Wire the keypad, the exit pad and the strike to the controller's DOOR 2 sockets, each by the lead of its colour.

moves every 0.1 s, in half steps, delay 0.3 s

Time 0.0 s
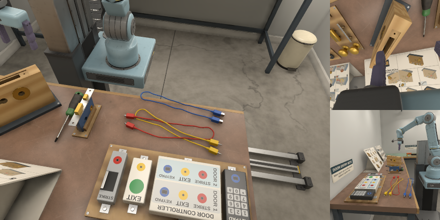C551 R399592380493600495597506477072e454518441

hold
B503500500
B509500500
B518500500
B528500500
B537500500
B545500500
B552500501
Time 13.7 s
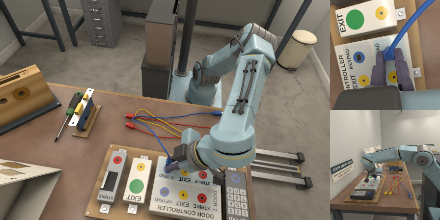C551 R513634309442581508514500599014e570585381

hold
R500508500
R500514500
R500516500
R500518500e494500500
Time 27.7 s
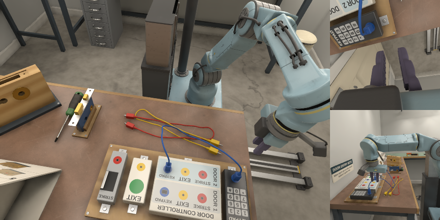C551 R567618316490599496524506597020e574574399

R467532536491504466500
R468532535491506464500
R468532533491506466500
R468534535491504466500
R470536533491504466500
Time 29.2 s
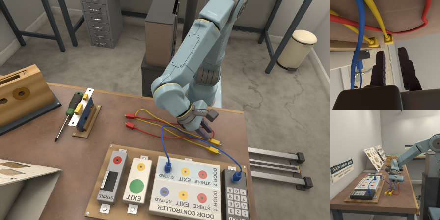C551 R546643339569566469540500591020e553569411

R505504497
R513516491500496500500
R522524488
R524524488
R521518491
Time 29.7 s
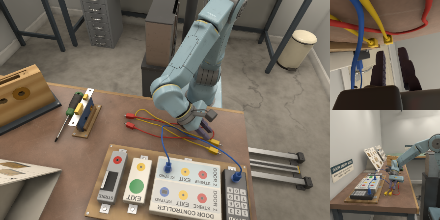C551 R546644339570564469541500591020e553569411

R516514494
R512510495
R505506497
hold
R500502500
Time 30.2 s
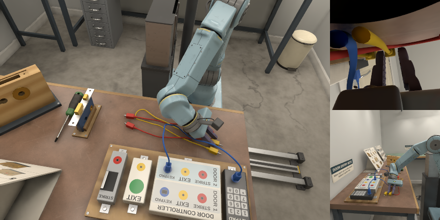C551 R552649336571564470539500592020e554570407

R500502500500500500480
hold
hold
hold
hold
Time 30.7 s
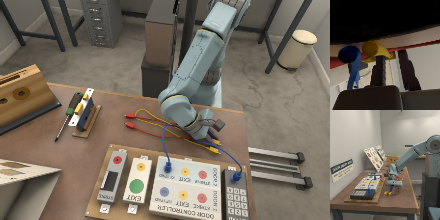C551 R553650336571564470539500592017e554570407

hold
hold
hold
R497484497498494516500
R493466494498486531500
R490454491497484532500
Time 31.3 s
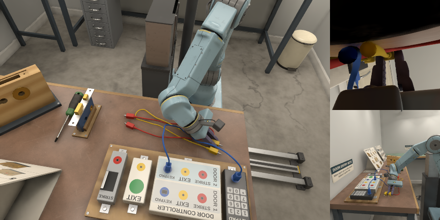C551 R553650336571564470539500592014e554570407

R485454486497486532500
R483452485497486534500
R484454483499486535500
R483454481499484533500
R481454478497484532500
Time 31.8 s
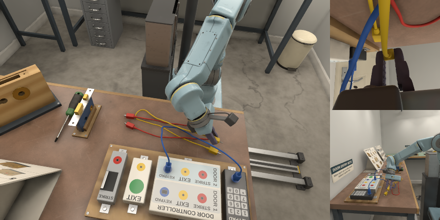C551 R551641334557579476527510596014e557568412

R479456478497484532500
R477458477497486532500
R476458475497486534500
R476458473497484534500
R475462470499484533500
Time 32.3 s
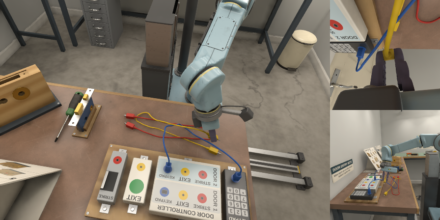C551 R545628328530593481506518598014e560568413

R474464468499486533500
R472466465497486534500e500508477
R469472462497486534500
R466488459497484532500
R468504458497484532500
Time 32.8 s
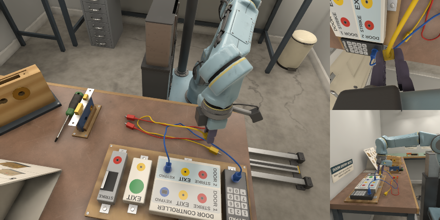C551 R538616320502598481486519597014e562569408

R472524465497486534500
R478540473497484534500
R486548484497484534500
R488550490497486532500
R493548494497486532500
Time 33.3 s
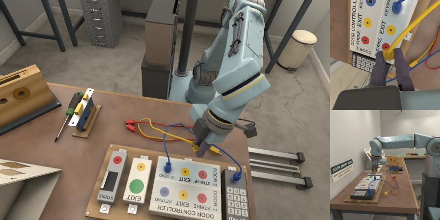C551 R530616310477595477468515594014e564572401

R495542496497484532500
R496530499498486531500
R498520499498490522500
R500510500499494512500
hold
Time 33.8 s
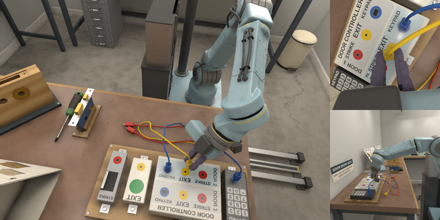C551 R527630307451581468450504587014e569572402

hold
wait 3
R498500501
hold
hold
hold
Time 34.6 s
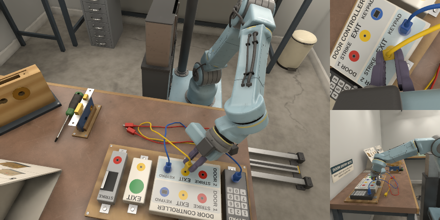C551 R527631307446577466447500585014e571572402

R497504497
R495508496
R496510499
R500512500
R500512500
R500512500
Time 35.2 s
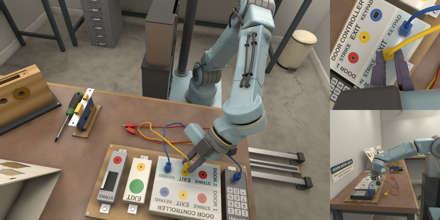C551 R526632307446577466447500585014e571572402

hold
hold
hold
hold
R498508499
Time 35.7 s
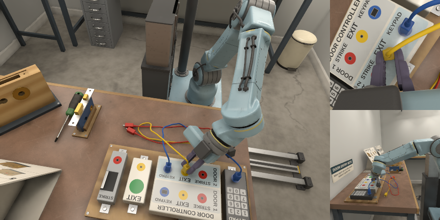C551 R526635307446577466447500585014e571573401

R498514499
R498518499
R498520499
R498524499
R498526499
hold
R498518499502502499500
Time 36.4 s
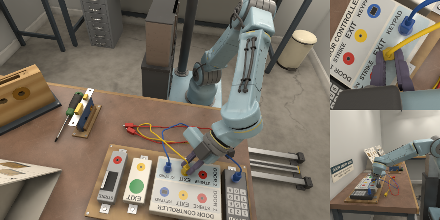C551 R526636307446576465447501585014e572573401

R498512499
R498506499
R498502499
R498500499
hold
hold
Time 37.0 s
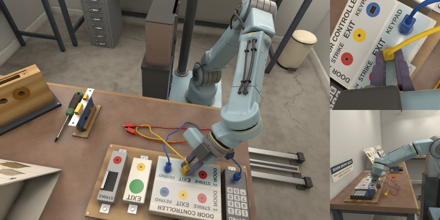C551 R526637307445576466447500585014e572573400

R498500499500500500510
R498500499500500500506
hold
hold
R502496501
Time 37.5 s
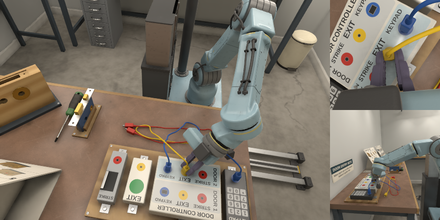C551 R526637307446577466447500585016e572573400

R510488503
R519476507
R527464514
R529462516500504492500
R523470515502510480500
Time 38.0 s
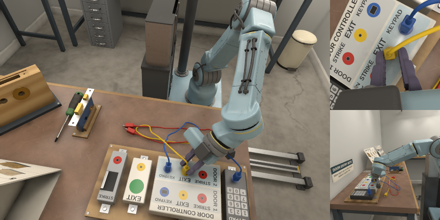C551 R527636307446577466447500585020e572573401

R518478511502514469500
R517478513501516465500
R518480516501516465500
R517482519501516465500
R516488523501516465500
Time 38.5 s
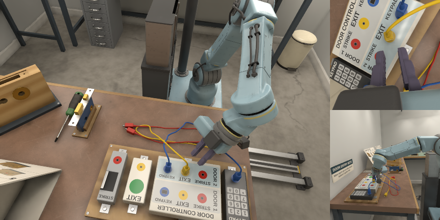C551 R533628311454584470454506588020e571571405

R515494527501516465500
R513502528501516465500
R510510530501516465500
R508516529501516465500
R505518526501516465500
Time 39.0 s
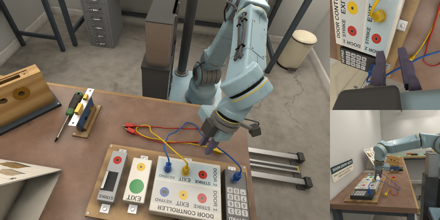C551 R538623317480595476472518594020e566569408

R504520524501516467500
R505524520503516468500
R505524520501514465500
R503526518501514465500
R501524517501516465500
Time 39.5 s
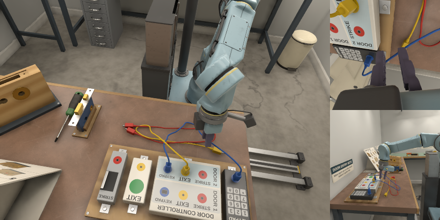C551 R540627323506597478492522597020e562568412

R502524515501516465500
R502524515501516465500
R504526514501516465500
R503526511501516465500
R504526509501516465500
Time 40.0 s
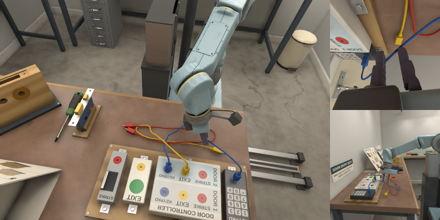C551 R541634329536590476515519597020e558568412

R504526507503516466500e477506487
R505522504503514468500
R506518502500514469500
R508512500501512473500
R504506501501508482500
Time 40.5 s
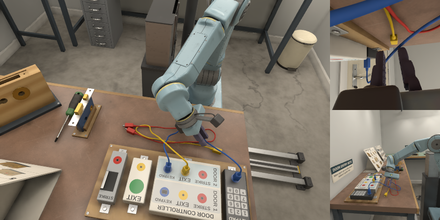C551 R542641332559575471535509593020e554570409

R501502498500504492500
R500500500
hold
hold
R514502496500494500500
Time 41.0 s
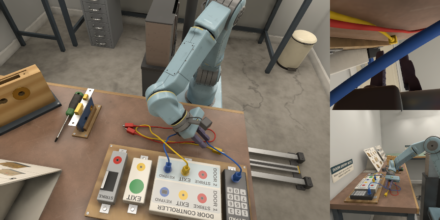C551 R543644332570562465545500589020e550571405

R527504493500488500500
R529508492500486500500
R526512495500486500500
R525516492
R525518491
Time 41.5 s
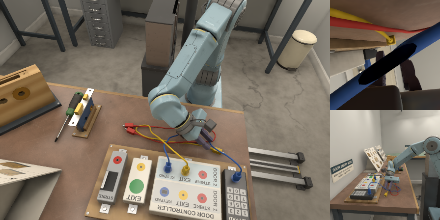C551 R547645331572562469540500592020e551572404

R521516491
R516516494
R514516496
R514516496502498501480
hold
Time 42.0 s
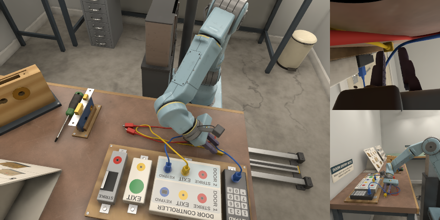C551 R552647329574561472535500594020e552573402

hold
hold
hold
R507512496
hold
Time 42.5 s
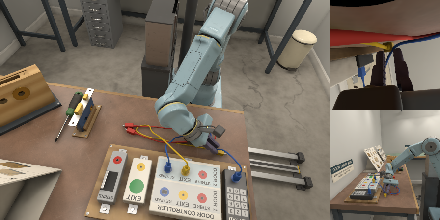C551 R552647329574561472535500594011e552573401

hold
R500502500500500500518
hold
hold
hold
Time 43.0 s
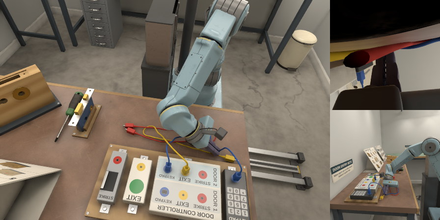C551 R554649329574561473535500594004e552573400

R493498502
R483490508
R470478510
R463468514
R468474512
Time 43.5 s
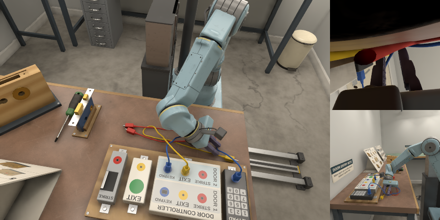C551 R553649329574561473534499594020e552573400

R484486506
hold
R500500500
hold
R513500491500500506500
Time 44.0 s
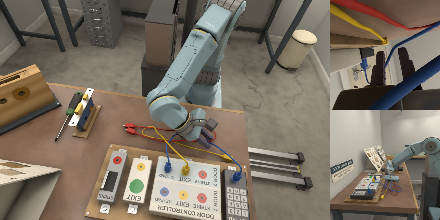C551 R546643331574562473534499594020e550572403

R537498473504500514500
R547498465507500519500
R537506471506500516500
R521506485503500511500
R508504494
hold
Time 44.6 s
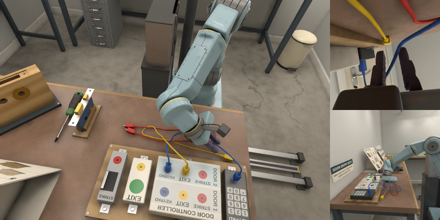C551 R553643327569568475534500594020e554572403

hold
R509508496
R517516492
R521522491
R521522493
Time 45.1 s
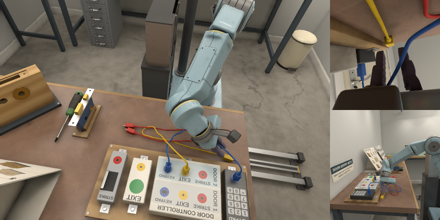C551 R555644325565572476534500594020e556572402

R519518493
R514514496
R510512494
R505508495500500500480
R504506495
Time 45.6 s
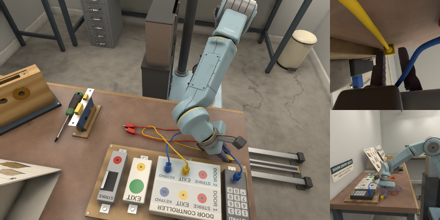C551 R560649323565572476534500594020e558573400

R504506495
hold
hold
hold
hold
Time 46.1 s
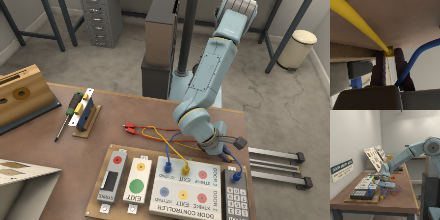C551 R561650323565572476534500594014e558573400

hold
R502486494493490510500
R497466495486480519500
R491448495483478524500
R482446497483478524500
R478446498483476522500
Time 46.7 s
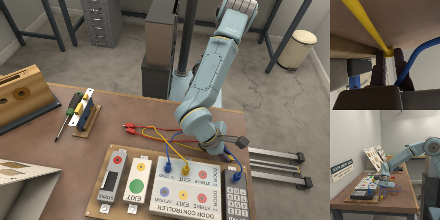C551 R561649323564573477531502595014e559573400

R474448497483476522500
R470452496483476524500
R468452497483476524500
R464454496483476522500
R460456495483478522500
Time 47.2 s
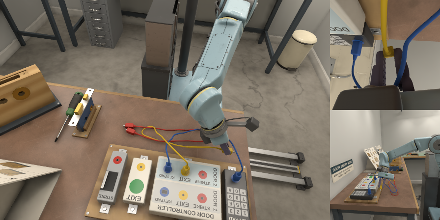C551 R556635322552582477507522597014e559570407

R457460496483478522500
R455460498483476522500
R454464495483478522500
R452466495483478522500
R448466494483476522500
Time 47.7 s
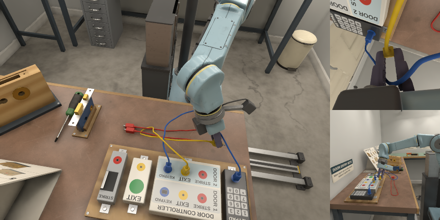C551 R545621321537589473476537590014e558569409

R446470493483476524500
R446474493483478524500
R443476495485478523500
R440480493485478523500
R439484495483478522500
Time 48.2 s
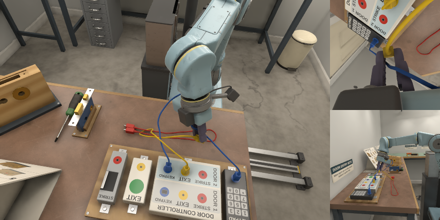C551 R531613319525591466449542575014e556569409

R437488495483478524500
R433492496483478524500
R428498498482478526500
R423502501482478526500
R418510504482480528500
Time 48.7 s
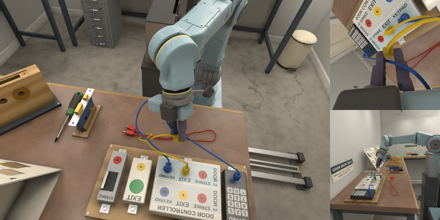C551 R518610315515589457426539555014e552570408

R412514509481482530500
R409520514481482532500
R408528516481482532500e475498516
R412534519483484533500
R493498504501502498500 B500500500
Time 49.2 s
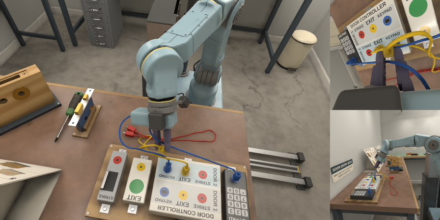C551 R509616311511583445409531528014e549571408

hold
hold
R466496509
hold
R468494510
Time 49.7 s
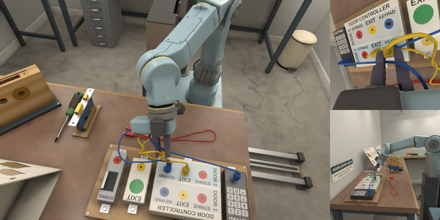C551 R510620310514580442407530519014e547570408

R470494510
R473494509
R475494509
R477496508
hold
R479496509
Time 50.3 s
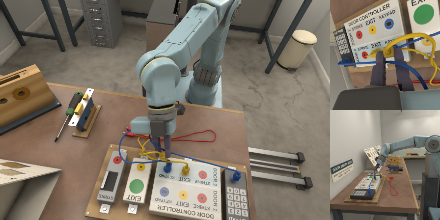C551 R511620310514580442407530519014e547571408

hold
R481498507
R482498505
hold
hold
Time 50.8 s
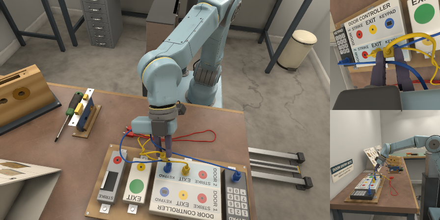C551 R511620310513580442406530520014e548570409

R484494506500518508500
R486492504501532513500
R488488505502538515500
R491490504503540513500
R493488502500540515500
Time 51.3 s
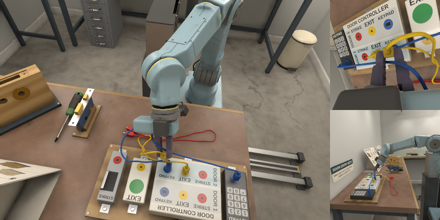C551 R512620310506581441407527527014e549570409

R496488501500540515500
R498490501503538513500
R498488501503538513500
R502488501501538513500
R504488499501538513500
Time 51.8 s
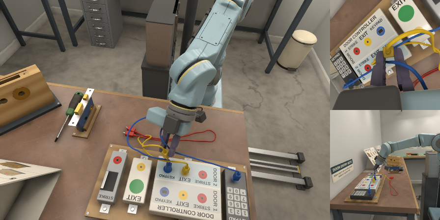C551 R512618310477580445420516557014e558568412

R504488499501538513500
R506488500503536511500
R504488499501536511500
R504488499501536513500
R504486499503536513500
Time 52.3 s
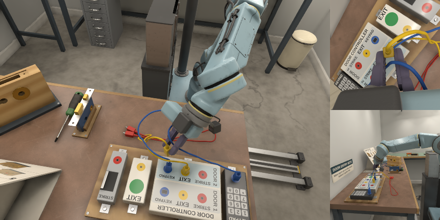C551 R513614310451577459443507582014e567569408

R502486501503536511500
R500490500502532509500
R500490500500524508500
hold
R500498500501504502500
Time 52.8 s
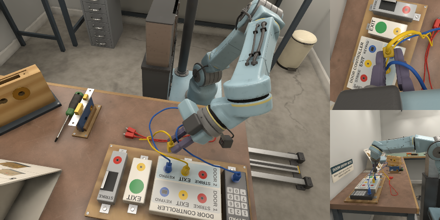C551 R514610310432571480473501596014e576575398

R499500502
hold
hold
R488500499
R478500496
